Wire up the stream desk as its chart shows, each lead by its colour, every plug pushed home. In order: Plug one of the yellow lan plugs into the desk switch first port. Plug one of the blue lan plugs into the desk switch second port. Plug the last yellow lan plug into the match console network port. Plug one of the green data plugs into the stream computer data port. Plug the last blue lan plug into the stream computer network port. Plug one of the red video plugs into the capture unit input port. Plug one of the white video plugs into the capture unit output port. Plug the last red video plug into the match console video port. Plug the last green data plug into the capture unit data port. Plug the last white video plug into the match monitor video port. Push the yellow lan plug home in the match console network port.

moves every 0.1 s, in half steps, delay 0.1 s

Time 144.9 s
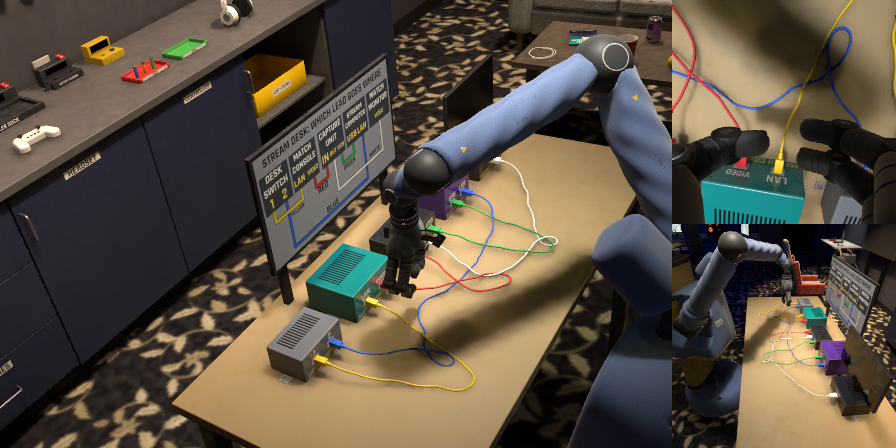C535 R507766577499600507451506413025t500475659i515523660m485523660e614664605

R550450463e543476488
R539462471
R527472479
R513486486
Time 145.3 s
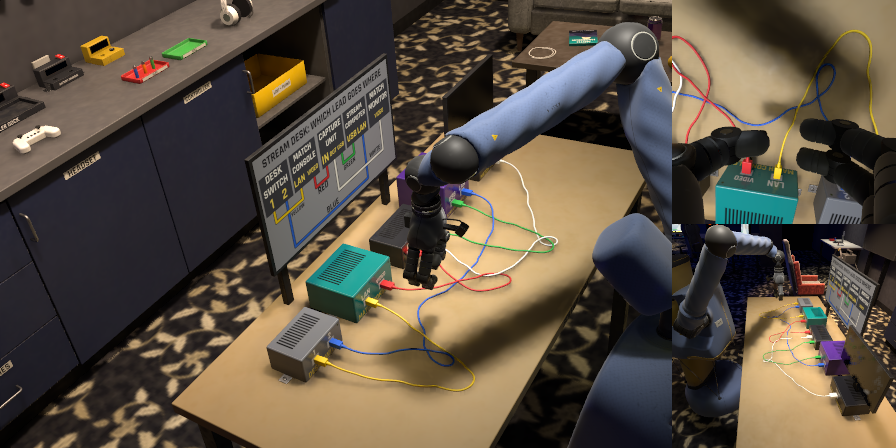C535 R516758571499600507451506413025t500475659i515523660m485523660e622660603

hold
R498498498
hold
hold
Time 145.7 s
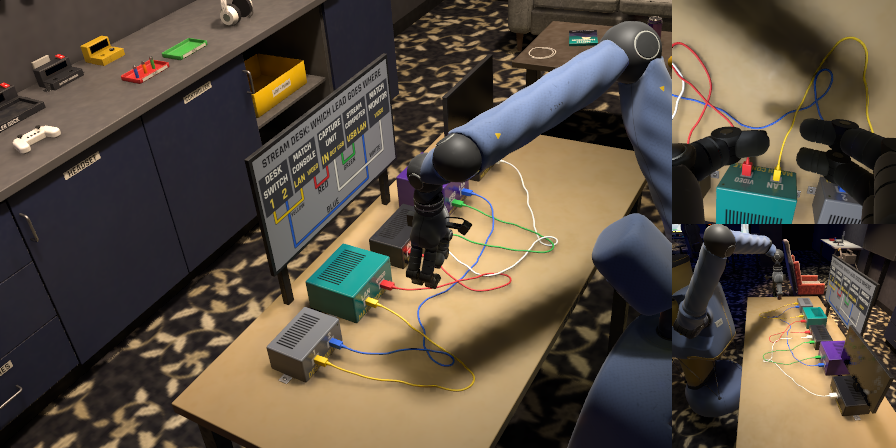C535 R517757571500600506451506413025t500475659i515523660m485523660e622660603

hold
hold
R499498496
hold
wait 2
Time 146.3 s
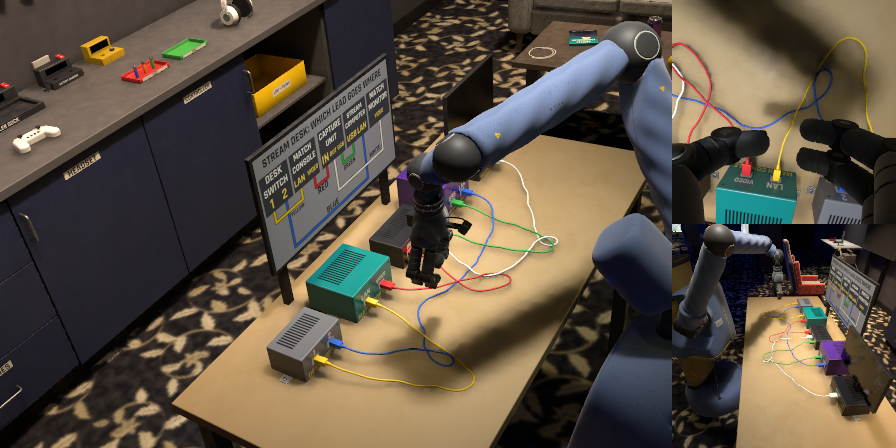C535 R517757571500600506451506413025t500475659i515523660m485523660e622660603

hold
hold
hold
hold
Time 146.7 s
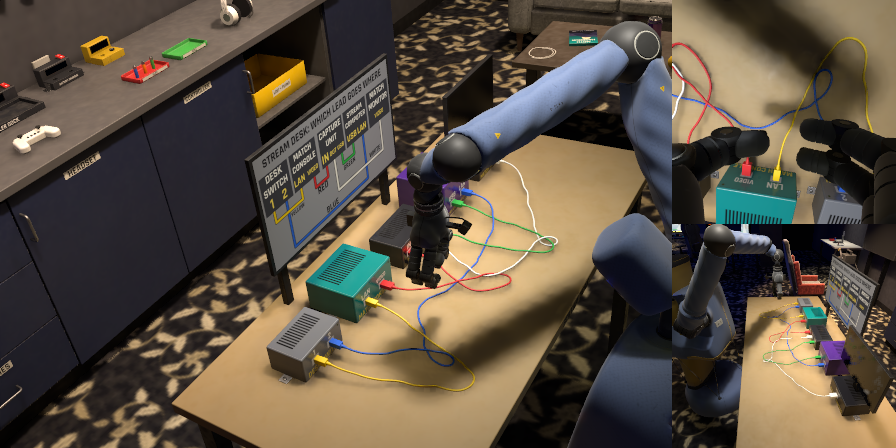C535 R517757571500600506451506413025t500475659i515523660m485523660e622660603

hold
hold
